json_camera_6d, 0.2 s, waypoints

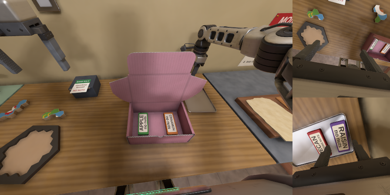R 277 -155 600, 0 67 74, 6 -74 67, 59. L -271 -79 247, 0 67 74, 99 -8 7, 110. Base. Head -6 48. Camera 1212, 0 -67 -74
{"right": {"position": [0.277, -0.155, 0.600], "rotation": [-0.998, -0.049, 0.043, 0.065, -0.740, 0.669], "gripper": 0.059}, "left": {"position": [-0.271, -0.079, 0.247], "rotation": [-0.106, -0.739, 0.666, 0.994, -0.079, 0.071], "gripper": 0.110}, "base": [0.000, 0.000, 0.000], "head": [-0.106, 0.839]}

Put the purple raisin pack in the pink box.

{"right": {"position": [0.275, -0.129, 0.630], "rotation": [-0.998, -0.048, 0.044, 0.066, -0.741, 0.669], "gripper": 0.059}, "left": {"position": [-0.271, -0.079, 0.247], "rotation": [-0.106, -0.739, 0.666, 0.994, -0.079, 0.071], "gripper": 0.110}, "base": [0.000, 0.000, -0.001], "head": [-0.107, 0.838]}
